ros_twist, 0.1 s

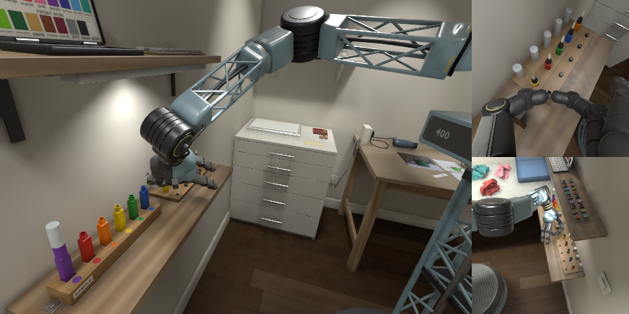R 798 -192 63, 10 -62 -78, -97 -24 7, 5, tips 0 -17 158, 30 113 166, 0 12 160, -30 112 167. Base. Camera 646 447 443, -3 -91 -41, -100 0 7

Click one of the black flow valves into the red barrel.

twist: {linear: {x: 0.021, y: 0.217, z: 0.127}, angular: {x: 0.00, y: 0.00, z: 0.00}}
gripper: {position: 0.000}
thumb: {thumb_x: 0.000, thumb_y: 0.000, thumb_z: 0.000}
index: {index_x: 0.000, index_y: 0.000, index_z: 0.000}
middle: {middle_x: 0.000, middle_y: 0.000, middle_z: 0.000}
ring: {ring_x: 0.000, ring_y: 0.000, ring_z: 0.000}
cmd_vel: {linear: {x: 0.000, y: 0.000}, angular: {z: 0.00}}
